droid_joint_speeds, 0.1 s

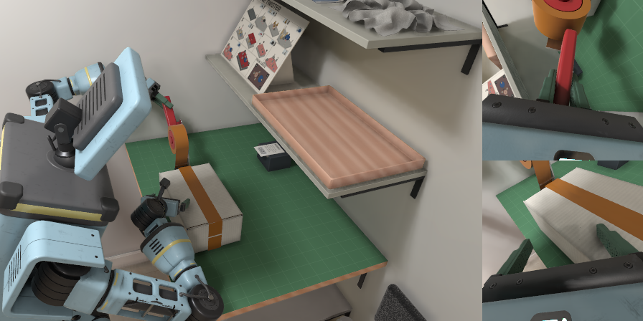R joints 85 17 -82 130 -163 67 52, 385 123 957, 49 73 -47, 84 -54 3, 110. L joints 109 98 -74 96 -41 57 -172, 483 500 1098, 64 -60 -48, -2 62 -79, 22. Torso joints 411. Base. Camera 146 -892 1861, 35 74 -58, 92 -39 7

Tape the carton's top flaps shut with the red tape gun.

[0.00, -0.01, 0.00, 0.00, 0.00, 0.01, 0.00, 0.00, -0.02, 0.05, 0.02, 0.14, -0.03, -0.08, 0.07, 1.00, 0.000, 0.000, 0.000, 0.00]
